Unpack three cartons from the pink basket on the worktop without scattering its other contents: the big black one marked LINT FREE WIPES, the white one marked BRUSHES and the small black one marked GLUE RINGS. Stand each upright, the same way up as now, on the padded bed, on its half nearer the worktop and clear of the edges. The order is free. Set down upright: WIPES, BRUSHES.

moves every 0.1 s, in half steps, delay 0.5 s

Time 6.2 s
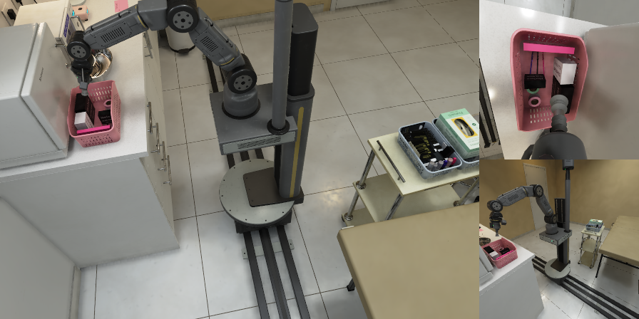C553 R346725503472596492418472451040e445660518

hold
hold
hold
hold
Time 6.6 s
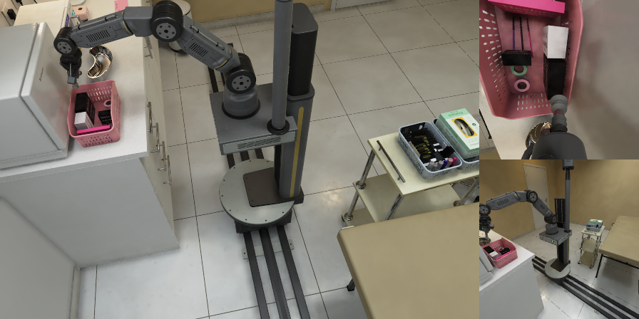C553 R333729517474597497415476452040e433669520

hold
R501498499
hold
hold
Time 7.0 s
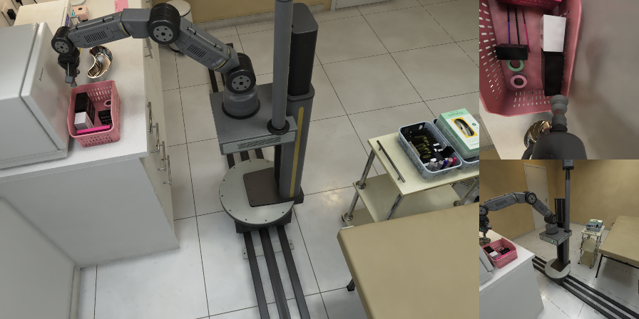C553 R331729519475597498415477452040e431671520

hold
R497520503500500494500
R494542506500500486500
R493562510500500480500
R493574513500500477460
R493570510500500480500
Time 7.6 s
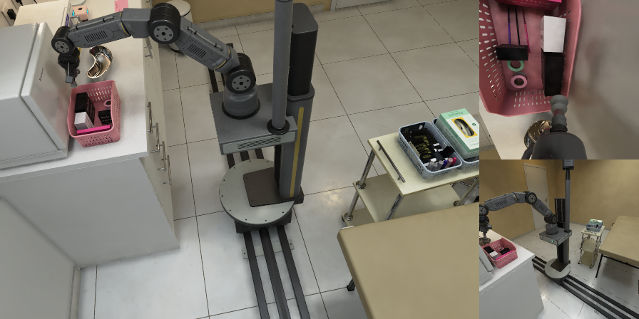C553 R331729519475597498415477452040e431671520

R493560504500500489500
R499542501
R500528500
R500514500
